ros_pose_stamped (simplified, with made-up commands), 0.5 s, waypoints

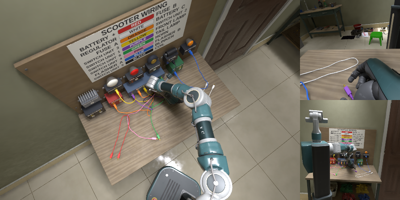R 322 -569 56, -41 -58 -70, -82 57 0, 22, tips 15 21 124, 15 73 125, 7 44 74, -10 40 66, -22 39 59. Base. Camera 289 -116 1127, 17 -29 -94, -87 -49 0
pose: {position: {x: 0.3220, y: -0.5692, z: 0.0564}, orientation: {x: 0.426, y: -0.819, z: 0.178, w: 0.342}}
gripper: {position: 0.0221}
thumb: {thumb_x: 0.0152, thumb_y: 0.0210, thumb_z: 0.1243}
index: {index_x: 0.0149, index_y: 0.0727, index_z: 0.1250}
middle: {middle_x: 0.0066, middle_y: 0.0436, middle_z: 0.0739}
ring: {ring_x: -0.0097, ring_y: 0.0401, ring_z: 0.0659}
little: {little_x: -0.0216, little_y: 0.0392, little_z: 0.0593}
base: {forward: 0.0000, left: 0.0000, turn_left: 0.000}

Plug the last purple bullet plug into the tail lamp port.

pose: {position: {x: 0.3063, y: -0.5695, z: 0.0224}, orientation: {x: 0.427, y: -0.817, z: 0.183, w: 0.341}}
gripper: {position: 0.0087}
thumb: {thumb_x: 0.0152, thumb_y: 0.0292, thumb_z: 0.1234}
index: {index_x: 0.0155, index_y: 0.0678, index_z: 0.1240}
middle: {middle_x: 0.0066, middle_y: 0.0435, middle_z: 0.0733}
ring: {ring_x: -0.0097, ring_y: 0.0401, ring_z: 0.0657}
little: {little_x: -0.0210, little_y: 0.0391, little_z: 0.0589}
base: {forward: 0.0000, left: -0.0001, turn_left: 0.000}
